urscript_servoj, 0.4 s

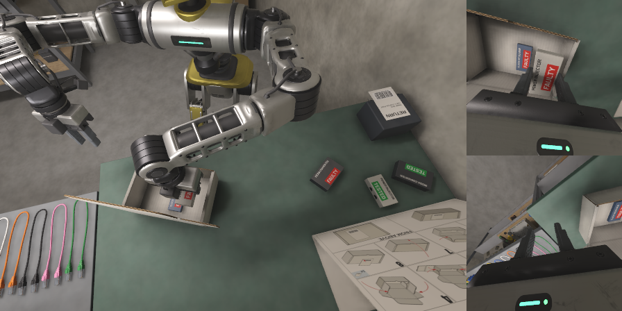R joints 111 60 -93 114 -83 93 -127, 426 -249 150, 21 0 -98, -1 100 0, 40. L joints 106 18 -97 75 -75 92 -123, 504 66 118, 0 0 -100, 0 100 0, 44. Torso joints 354. Base. Camera 612 254 641, -38 -15 -91, -19 98 -8
servoj([1.9435, 1.0465, -1.6153, 1.9840, -1.4523, 1.6241, -2.2132]) # right
rq_move(162) # right
servoj([1.8433, 0.3103, -1.6980, 1.3085, -1.3110, 1.6025, -2.1542]) # left
rq_move(153) # left
set_torso([0.354])
set_base([0.000, 0.000, 0.0000])

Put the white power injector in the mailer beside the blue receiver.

servoj([1.9426, 1.0461, -1.6154, 1.9824, -1.4522, 1.6237, -2.2141]) # right
servoj([1.7927, 0.3187, -1.7215, 1.3329, -1.3495, 1.5497, -2.1407]) # left
rq_move(181) # left
set_base([0.000, 0.000, -0.0001])
